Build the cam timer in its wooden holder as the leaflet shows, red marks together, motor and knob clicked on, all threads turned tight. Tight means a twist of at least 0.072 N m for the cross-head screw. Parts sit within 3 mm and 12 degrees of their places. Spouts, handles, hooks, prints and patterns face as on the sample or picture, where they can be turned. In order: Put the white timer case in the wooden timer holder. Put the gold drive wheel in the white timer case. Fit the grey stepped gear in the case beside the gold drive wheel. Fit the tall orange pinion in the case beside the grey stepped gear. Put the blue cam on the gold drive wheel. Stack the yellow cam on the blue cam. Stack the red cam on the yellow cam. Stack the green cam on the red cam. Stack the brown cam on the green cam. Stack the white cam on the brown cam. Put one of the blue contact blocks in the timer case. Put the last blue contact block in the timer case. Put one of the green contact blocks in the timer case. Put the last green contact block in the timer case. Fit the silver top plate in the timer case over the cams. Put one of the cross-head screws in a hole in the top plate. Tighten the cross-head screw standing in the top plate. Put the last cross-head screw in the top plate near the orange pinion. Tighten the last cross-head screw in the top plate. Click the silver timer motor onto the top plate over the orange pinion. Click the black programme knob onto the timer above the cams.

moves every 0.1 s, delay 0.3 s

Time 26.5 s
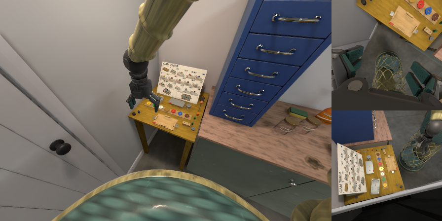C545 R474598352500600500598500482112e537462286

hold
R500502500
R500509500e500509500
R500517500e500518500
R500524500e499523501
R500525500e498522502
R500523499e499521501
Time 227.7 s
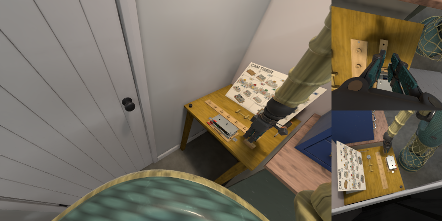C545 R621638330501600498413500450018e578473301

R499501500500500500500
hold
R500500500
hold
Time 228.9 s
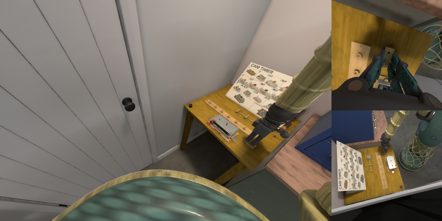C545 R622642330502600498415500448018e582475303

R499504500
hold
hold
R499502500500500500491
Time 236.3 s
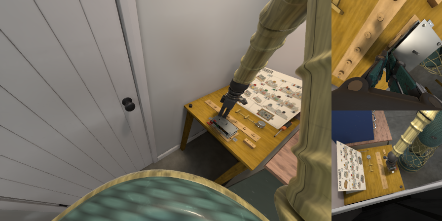C545 R594636374501600499431500428008e553482316

R497501499499523500507e495502501
R499501500499511500500
hold
hold
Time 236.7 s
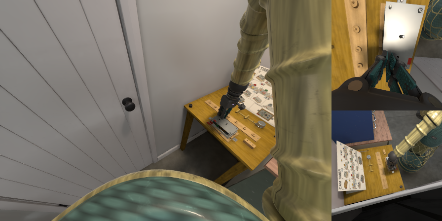C545 R592636373500600499402499479013e545484317

R500499499500492500500
R503499500500479500500
R505498501500464500500
R505498503500452500500
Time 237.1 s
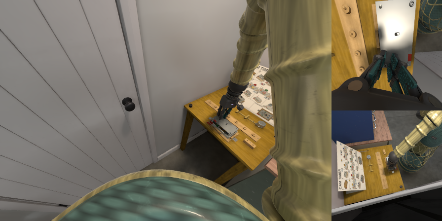C545 R593636373500600498403499477015e546484317

R505498505500445500500e543491490
R504499506500443500500e545493490
R503500507500443500500e542496491
R501500507500443500500e540499492
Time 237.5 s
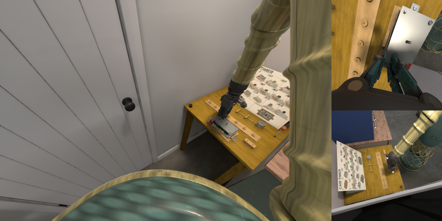C545 R595635374501600498438499422015e560480314

R499500507500443500500e540500492
R498500507500443500500
R497500506500443500500
R495500505500443500500
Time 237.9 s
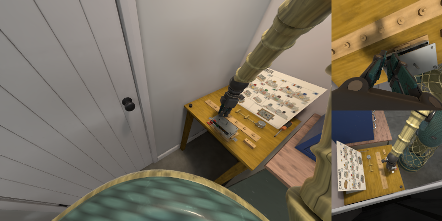C545 R595635377502600499509499400015e577479310

R494500504500444500500
R494501503500444500500e543510491
R494502502500443500500e545513490
R494502500500443500500e543515491
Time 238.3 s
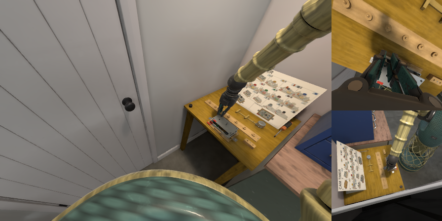C545 R594635379502600501581499442015e593482307

R492502498500443500500e542517491
R492502497500443500500
R494502496500443500500
R496502494499443500500
